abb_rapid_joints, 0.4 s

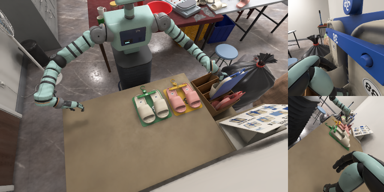R joints 33 76 -12 69 148 -110 -46, 466 -485 927, 1 1 -100, 25 97 2, 40, tips 12 13 104, 17 66 105, 3 66 106. L joints 24 49 1 83 28 -86 141, 560 591 855, 64 10 -77, 15 -99 0, 46, tips 13 -12 104, 17 -69 105, 3 -72 105. Torso joints 222. Base. Camera 941 -200 1715, -48 16 -86, 32 95 0
T_ROB_R: MoveAbsJ [33.1,76.1,-12.4,69.0,148.2,-109.8,-46.4], vmax, fine, tool0;
T_ROB_R: g_MoveTo 39.8;
T_ROB_R: Set_thumb [12.1,13.4,104.3];
T_ROB_R: Set_index [17.4,65.6,105.1];
T_ROB_R: Set_middle [3.1,66.1,105.5];
T_ROB_L: MoveAbsJ [23.6,48.9,1.4,82.8,27.7,-86.3,141.4], vmax, fine, tool0;
T_ROB_L: g_MoveTo 46.5;
T_ROB_L: Set_thumb [12.5,-11.6,104.1];
T_ROB_L: Set_index [17.4,-69.3,105.2];
T_ROB_L: Set_middle [3.3,-72.0,105.1];
Set_torso [221.9];
Set_base [0.0,0.0,0.0];

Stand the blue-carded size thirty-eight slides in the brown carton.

T_ROB_R: MoveAbsJ [33.0,76.1,-12.3,69.0,148.2,-109.8,-46.4], vmax, fine, tool0;
T_ROB_R: g_MoveTo 39.6;
T_ROB_R: Set_thumb [12.2,13.5,104.4];
T_ROB_R: Set_index [18.1,65.4,105.3];
T_ROB_L: MoveAbsJ [24.8,45.6,-4.5,71.8,18.7,-73.7,143.2], vmax, fine, tool0;
T_ROB_L: g_MoveTo 31.9;
T_ROB_L: Set_thumb [17.3,-53.5,88.3];
T_ROB_L: Set_index [16.6,-39.6,97.2];
T_ROB_L: Set_middle [3.4,-55.7,102.0];
